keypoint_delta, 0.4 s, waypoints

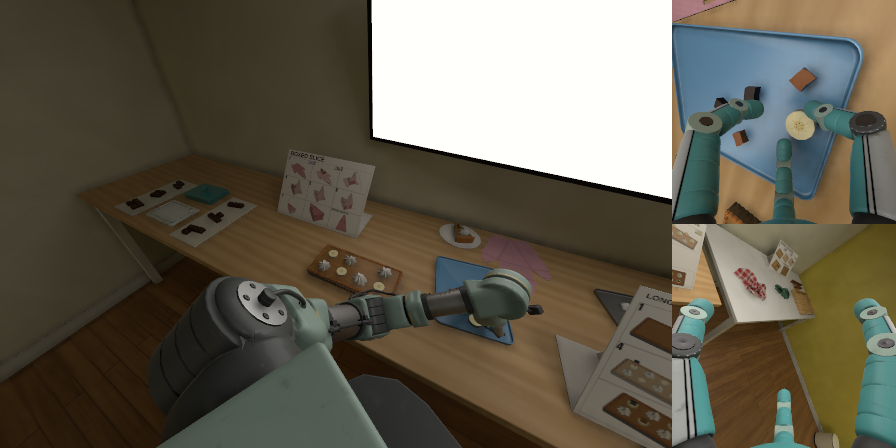R 456 41 -347, 95 29 9, 21 -40 -89, 142, tips 0 -82 147, 71 41 147, -71 41 147. L 403 586 348, 32 88 34, 33 24 -91, 48, tips 0 32 147, 28 -16 147, -28 -16 147. Base. Head 56 37. Camera 621, 0 61 79, 100 0 0

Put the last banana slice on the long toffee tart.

R500500499 L500511500502500497499498505t500501501i500500500m501500500 B500500500
